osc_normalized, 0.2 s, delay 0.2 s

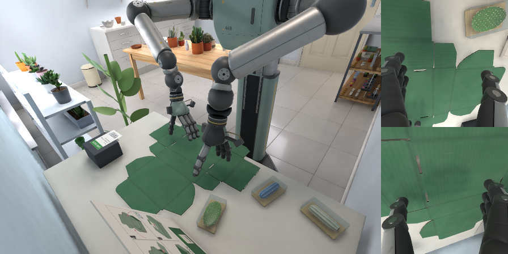R 531 -35 855, 24 27 -93, -2 96 27, 126, tips 0 -75 145, 23 74 147, 0 74 147, -23 74 147. L 617 189 883, 24 -1 -97, 97 -5 24, 126, tips 0 76 145, 23 -74 147, 0 -74 147, -23 -74 147. Base. Camera 999 487 1386, -58 -57 -58, -66 75 -9

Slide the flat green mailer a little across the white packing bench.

[-0.002, -0.001, -0.057, 0.000, 0.000, 0.000, -1.00, 0.000, 0.000, 0.000, 0.000, 0.000, 0.000, 0.000, 0.000, 0.000, 0.000, 0.000, 0.000, 0.001, -0.002, -0.093, 0.000, 0.000, 0.000, -1.00, 0.000, 0.000, 0.000, 0.000, 0.000, 0.000, 0.000, 0.000, 0.000, 0.000, 0.000, 0.000, 0.000, 0.000, 0.000]
